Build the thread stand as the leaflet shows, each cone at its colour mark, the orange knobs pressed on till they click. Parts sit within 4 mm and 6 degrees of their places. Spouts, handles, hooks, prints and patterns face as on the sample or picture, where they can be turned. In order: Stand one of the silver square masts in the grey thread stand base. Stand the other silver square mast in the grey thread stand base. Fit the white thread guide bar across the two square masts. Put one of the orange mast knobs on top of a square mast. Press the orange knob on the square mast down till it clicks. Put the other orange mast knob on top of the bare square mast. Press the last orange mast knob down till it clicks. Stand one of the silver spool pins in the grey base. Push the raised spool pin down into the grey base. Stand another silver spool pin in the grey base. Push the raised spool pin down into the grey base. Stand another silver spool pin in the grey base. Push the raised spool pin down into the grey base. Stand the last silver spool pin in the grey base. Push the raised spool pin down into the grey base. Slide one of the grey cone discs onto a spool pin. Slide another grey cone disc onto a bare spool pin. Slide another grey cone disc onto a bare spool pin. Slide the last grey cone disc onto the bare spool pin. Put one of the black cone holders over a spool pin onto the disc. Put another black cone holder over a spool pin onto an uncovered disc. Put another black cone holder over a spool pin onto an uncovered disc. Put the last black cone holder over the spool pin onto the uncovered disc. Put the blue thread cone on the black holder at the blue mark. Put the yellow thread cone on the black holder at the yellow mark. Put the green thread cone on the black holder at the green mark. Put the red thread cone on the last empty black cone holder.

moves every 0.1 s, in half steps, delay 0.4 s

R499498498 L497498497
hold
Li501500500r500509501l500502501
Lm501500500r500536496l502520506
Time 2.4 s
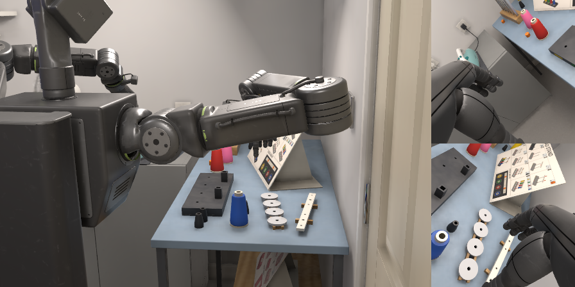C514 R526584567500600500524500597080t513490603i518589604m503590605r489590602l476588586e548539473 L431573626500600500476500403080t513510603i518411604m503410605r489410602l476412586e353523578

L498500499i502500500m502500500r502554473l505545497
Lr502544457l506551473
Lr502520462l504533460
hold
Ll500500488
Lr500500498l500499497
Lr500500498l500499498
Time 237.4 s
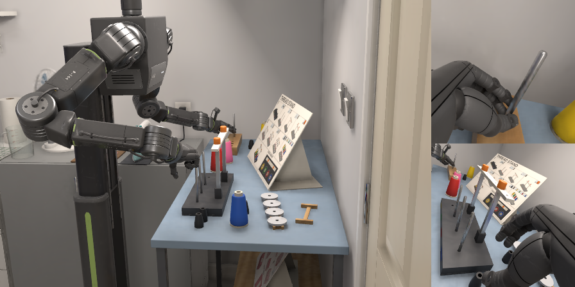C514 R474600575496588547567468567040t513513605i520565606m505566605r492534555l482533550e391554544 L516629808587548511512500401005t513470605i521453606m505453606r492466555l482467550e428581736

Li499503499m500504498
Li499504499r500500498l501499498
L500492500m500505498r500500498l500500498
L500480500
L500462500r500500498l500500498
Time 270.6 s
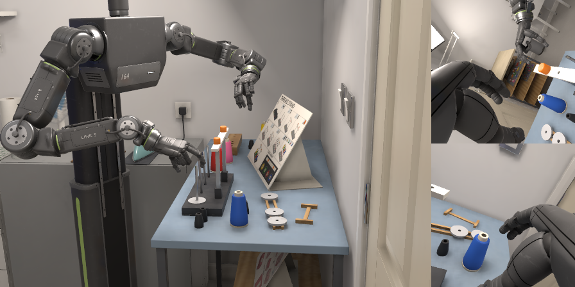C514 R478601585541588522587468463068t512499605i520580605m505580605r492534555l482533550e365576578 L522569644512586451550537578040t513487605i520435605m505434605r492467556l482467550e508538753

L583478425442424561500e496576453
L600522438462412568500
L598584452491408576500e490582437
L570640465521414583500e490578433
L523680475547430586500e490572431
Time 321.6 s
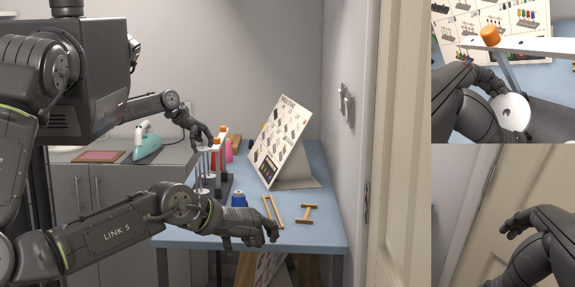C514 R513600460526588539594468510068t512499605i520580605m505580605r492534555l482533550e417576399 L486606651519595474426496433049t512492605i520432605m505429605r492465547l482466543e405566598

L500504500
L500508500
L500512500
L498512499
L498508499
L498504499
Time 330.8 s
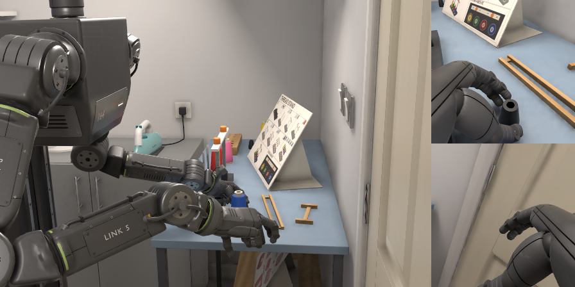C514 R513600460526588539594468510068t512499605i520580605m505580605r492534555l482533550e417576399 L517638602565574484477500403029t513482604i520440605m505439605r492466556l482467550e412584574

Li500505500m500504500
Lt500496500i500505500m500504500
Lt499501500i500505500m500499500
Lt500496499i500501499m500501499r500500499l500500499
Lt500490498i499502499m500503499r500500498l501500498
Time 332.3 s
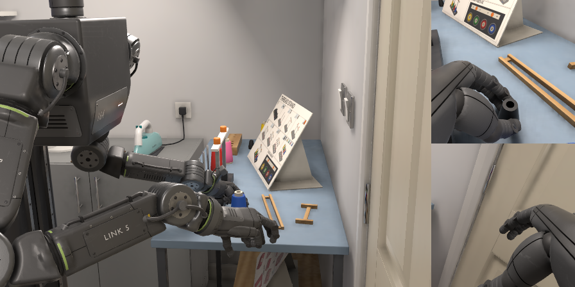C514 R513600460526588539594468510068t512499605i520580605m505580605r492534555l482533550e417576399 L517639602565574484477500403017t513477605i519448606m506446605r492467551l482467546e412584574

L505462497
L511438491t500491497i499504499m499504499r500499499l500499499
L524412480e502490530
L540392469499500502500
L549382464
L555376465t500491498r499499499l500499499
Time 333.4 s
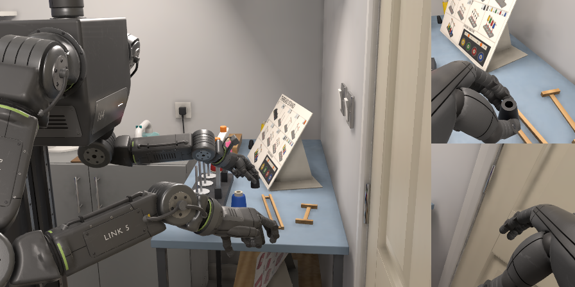C514 R513601460526588539594468510068t512499605i520580605m505580605r492534555l482533550e417576399 L527610596565575485477500403017t513477604i520448605m505446605r491465547l482465543e417583581

L432426602e442444552
L421438605500496500500e431440541
L417448606502496501500
L411456606501496502500
L408464607501496502500
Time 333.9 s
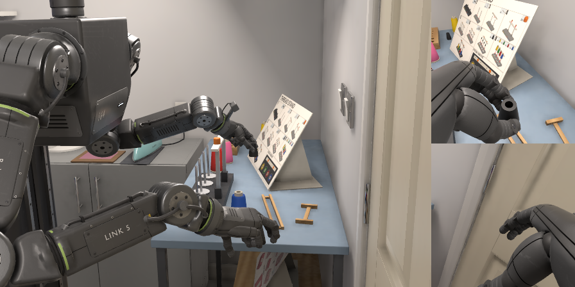C514 R513601460526588539594468510068t512499605i520580605m505580605r492534555l482533550e417576399 L521591609564576487480500402017t513477604i520448605m505446605r491465547l482465542e415576592

L402474606501496502500e429452493
L398482605502496501500e442478469
L394496599502496501500e452496456
L390510592502494501500e461508448
L390530582e466506451
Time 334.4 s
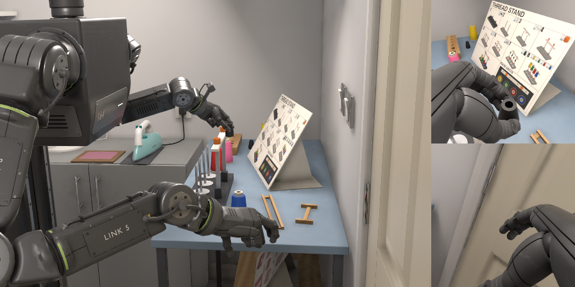C514 R513600460526588539594468510068t512499605i520580605m505580605r492534555l482533550e417576399 L503582631563577488482499402017t513477604i520448605m505446605r491465547l482465542e399564596

L398548567e477516448
L420566549501496502500e488520453
L451578526e502526463
L483574510
L502560501
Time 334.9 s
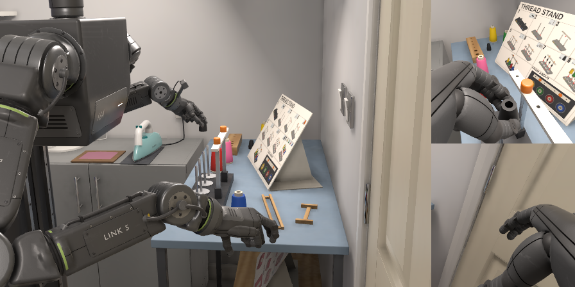C514 R513600460526588539594468510068t512499605i520580605m505580605r492534555l482533550e417576399 L482585650563577490484500401017t513477604i520448605m505446605r491465547l482465542e390564587

L509538496
hold
hold
hold
hold
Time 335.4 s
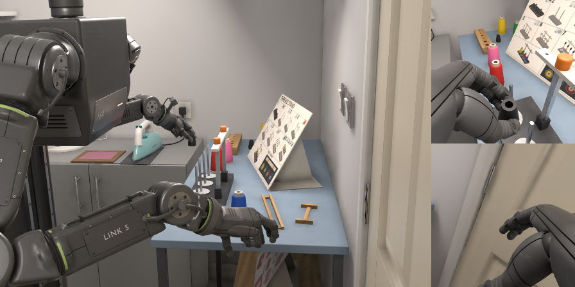C514 R513600460526588539594468510068t512499605i520580605m505580605r492534555l482533550e417576399 L477599653562578491485500401017t513477604i520448605m505446605r491465547l482465542e392568581

hold
hold
hold
L502498499
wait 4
L507500498
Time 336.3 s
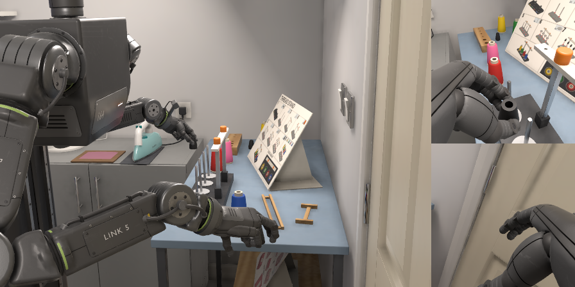C514 R513600460526588539594468510068t512499605i520580605m505580605r492534555l482533550e417576399 L477600653562578491485500401017t513477604i520448605m505446605r491465547l482465542e392569581

L515502498
L530504496
L541506495
L539508494
L530508496
L517506498t499492498m500505498r500499500
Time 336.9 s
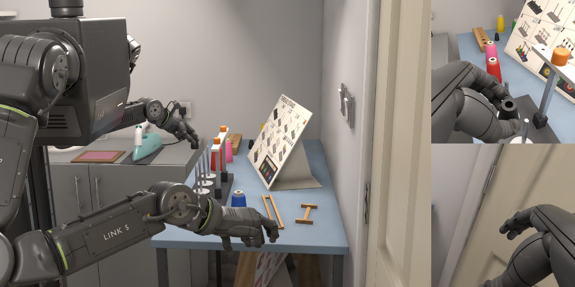C514 R513600460526588539594468510068t512499605i520580605m505580605r492534555l482533550e417576399 L480600653562578491485500401017t513477604i520448605m505446605r491465547l482465542e394570582

hold
hold
hold
L499500498501500496500
L499502498502500494500
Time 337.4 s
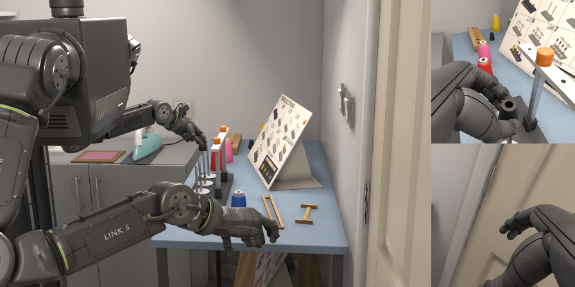C514 R513600460526588539594468510068t512499605i520580605m505580605r492534555l482533550e417576399 L485601652562578491485500401017t512477604i520448605m505446605r491464547l482465542e398573583

L499502498502500492500
L499502498502500492500
hold
hold
L500502500
L500506500
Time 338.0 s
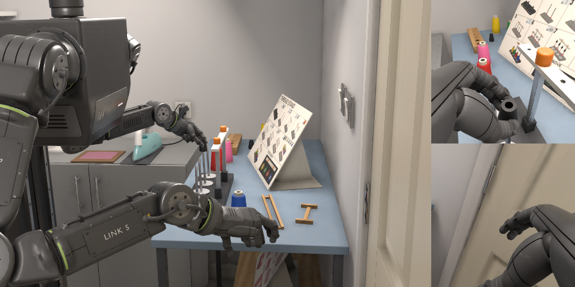C514 R513600460526588539594468510068t512499605i520580605m505580605r492534555l482533550e417576399 L485602652564576492485501401017t512477604i520448605m505446605r491464547l482465542e398573581

L500510500t501491498
L499510498
L499508498
hold
hold
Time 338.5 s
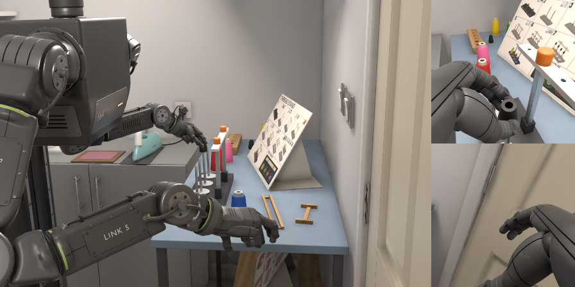C514 R513600460526588539594468510068t512499605i520580605m505580605r492534555l482533550e417576399 L485602652566575492485502401017t512477604i520448605m505446605r491464547l482465542e398574581

hold
L500508500
L500522500
L501546498
L501568498
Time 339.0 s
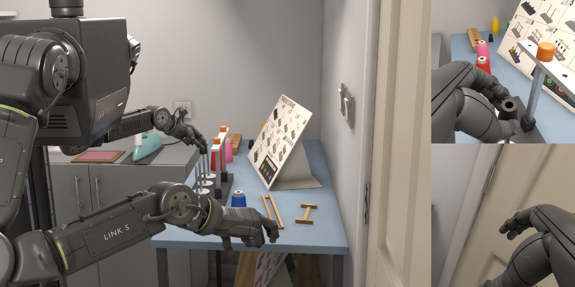C514 R513600460526588539594468510068t512499605i520580605m505580605r492534555l482533550e417576399 L485604652566575492485502401017t513477604i520448605m505446605r491464547l482465542e398574580

L501586496
L503596497
L501592496
L501580496
L501560498
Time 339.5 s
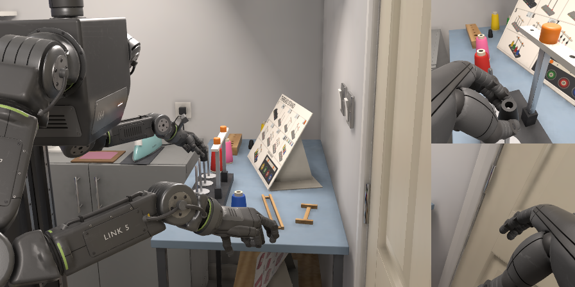C514 R513600460526588539594468510068t512499605i520580605m505580605r492534555l482533550e417576399 L486614652566575492485502401017t513477604i520448605m505446605r491464547l482465542e400576579

L501542498
hold
Lt501494499i500503499m500504499
L501502498t500498500i500501500m500501500
L501502498t500501500i500499500m500499500
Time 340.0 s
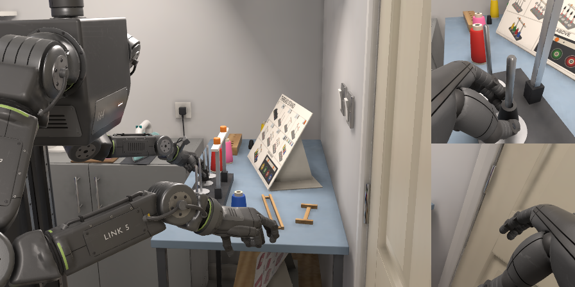C514 R513600460526588539594468510068t512499605i520580605m505580605r492534555l482533550e417576399 L486629651566575492485502401017t513477604i520448605m505446605r491464547l482465542e404578579

Lt500501500i500499500m500499500
Lt500502500i500498500m500498500
Lt500503500i500498500m500498500
Lt500506500i500493500m500494500r500501501l500501501
Lt500507500i500490500m500492500r500502503l501502502
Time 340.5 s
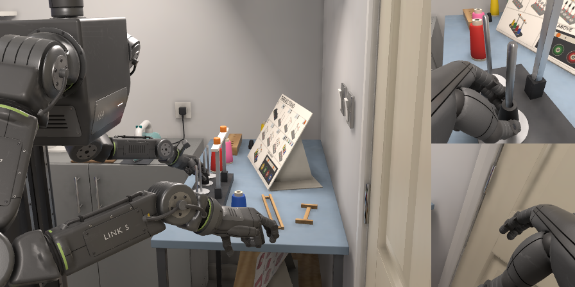C514 R513600460526588539594468510068t512499605i520580605m505580605r492534555l482533550e417576399 L486631651566575492485502401020t513478605i520447606m505444605r491464547l482465542e405578579

Lt500505500m500494500r500501505l500501503
Ll501502504
Lr500500502l500501505
R500494500498498499500 L494496500r500500502
R498486499497494497500 L485492502
R498472499495486496500 L472484505r500500502l501500501
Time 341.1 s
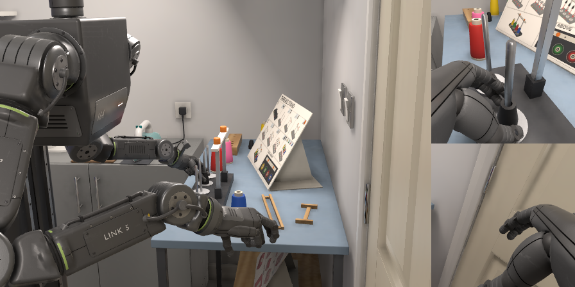C514 R513600460526588539594468510068t512499605i520580605m505580605r492534555l482533550e417576399 L486631651566575492485502401036t512485605i520437606m505436605r491466551l482466545e405578579

R500452500489476493500 L459474505r500500502l501500501
R500440500486466490500 L451456503502502501500t500502500i500498500m500498500
R498438499482460489500 L452432499502504501500
R498438499480456488500 L469408493501510502500
R499442498480456488500 L490388485501514502500
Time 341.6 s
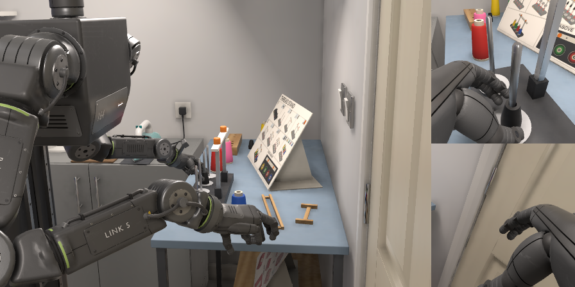C514 R513598460525589538593467515068t512499605i520580605m505580605r492534555l482533550e420573396 L484629652566575492485502401037t512486605i520436606m505436605r491466554l482467549e401576580

R498442499481454486500 L517378478503518505500e459448528
R500442500483454487500 L539376471503522505500e475452537
R500438500482456489500 L559380467503524505500e494462546
R500434500482458489500 L574386464503526505500e519486545
R499438502484464489500 L589402462502526507500e539498552
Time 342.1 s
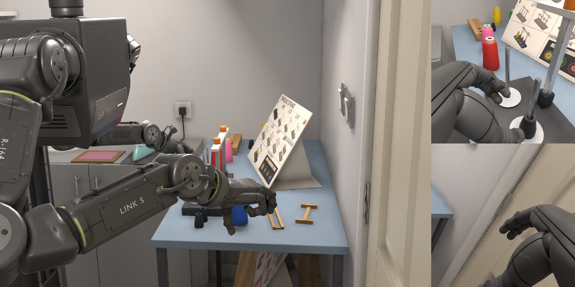C514 R512586460522592533582464545068t512499605i520580605m505580605r492534555l482533550e431559383 L477613651564576489480503402041t512488605i520434606m505434605r492466555l482467550e391567581

R498450501488472492500 L602420462502526507500
R498466501493482496500 L609436459503524505500
L609446458503522505500
L600448459503518503500
L587448462501514502500
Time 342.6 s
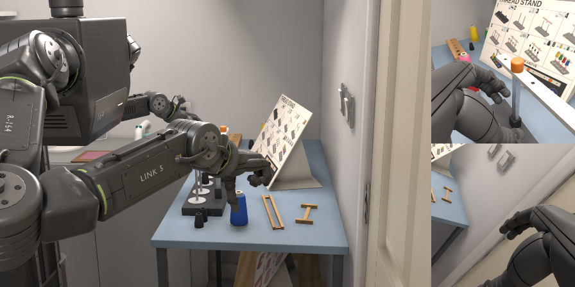C514 R512573460521594528562465570068t512499605i520580605m505580605r492534555l482533550e439548378 L490590644558579481464504407041t512488605i520434606m505434605r492466555l482467550e394564591

L567450469501510502500
L546460477501508502500
R498498499 L527472485
hold
hold
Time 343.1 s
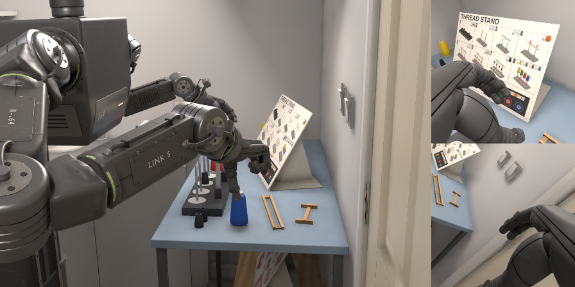C514 R512570461520594527557466575068t512499605i520580605m505580605r492534555l482533550e440547378 L513578635552581474451504413041t512488605i520434606m505434605r492466555l482467550e408563603

hold
hold
L498498499
hold
hold
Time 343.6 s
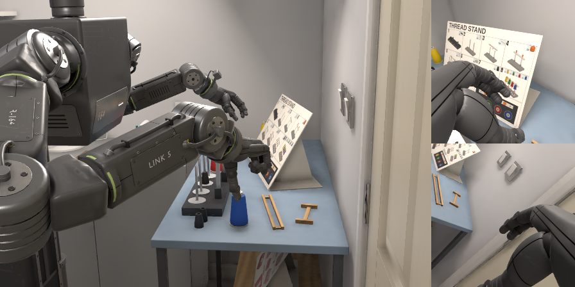C514 R512570461520594527557466575068t512499605i520580605m505580605r492534555l482533550e440547378 L516575633551582474449504414041t512488605i520434606m505434605r492466555l482467550e411562606

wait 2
L496498499 B497500500
B487500500
B474499500
B461498500
B450498500
B443498500
B439498500
B440498500
